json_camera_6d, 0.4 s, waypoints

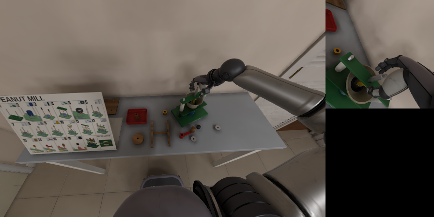R 164 -80 535, 1 60 80, -47 -71 53, 40, tips 13 13 104, 20 65 105, 6 66 105, -9 34 55. Base. Head -4 54. Camera 573, 0 -59 -81
{"arm": {"position": [0.164, -0.080, 0.535], "rotation": [-0.884, 0.377, -0.275, -0.467, -0.707, 0.531], "gripper": 0.040, "thumb": [0.013, 0.013, 0.104], "index": [0.020, 0.065, 0.105], "middle": [0.006, 0.066, 0.105], "ring": [-0.009, 0.034, 0.055]}, "base": [0.000, 0.000, 0.000], "head": [-0.066, 0.942]}

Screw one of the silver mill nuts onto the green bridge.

{"arm": {"position": [0.163, -0.073, 0.466], "rotation": [-0.779, 0.507, -0.369, -0.627, -0.622, 0.469], "gripper": 0.040, "thumb": [0.013, 0.012, 0.104], "index": [0.020, 0.065, 0.105], "middle": [0.005, 0.065, 0.105], "ring": [-0.009, 0.034, 0.055]}, "base": [0.000, 0.000, 0.000], "head": [-0.066, 0.942]}
